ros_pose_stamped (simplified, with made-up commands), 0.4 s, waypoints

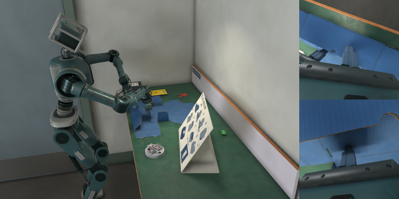R 516 -57 16, 12 -1 -99, 1 100 -1, 0. L 423 50 52, 27 -30 -92, 0 95 -31, 0. Base. Camera 292 -1763 944, 12 90 -42, 99 -16 -6
right_pose: {position: {x: 0.5161, y: -0.0573, z: 0.0158}, orientation: {x: 0.002, y: 0.998, z: -0.005, w: 0.058}}
right_gripper: {position: 0.0000}
left_pose: {position: {x: 0.4233, y: 0.0503, z: 0.0522}, orientation: {x: -0.019, y: 0.979, z: -0.153, w: 0.134}}
left_gripper: {position: 0.0000}
base: {forward: 0.0000, left: 0.0000, turn_left: 0.000}

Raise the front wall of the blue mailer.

right_pose: {position: {x: 0.5141, y: -0.0578, z: 0.0048}, orientation: {x: 0.002, y: 0.999, z: -0.005, w: 0.053}}
right_gripper: {position: 0.0003}
left_pose: {position: {x: 0.4263, y: 0.0500, z: 0.0511}, orientation: {x: -0.021, y: 0.979, z: -0.151, w: 0.137}}
left_gripper: {position: 0.0003}
base: {forward: -0.0001, left: 0.0000, turn_left: 0.000}
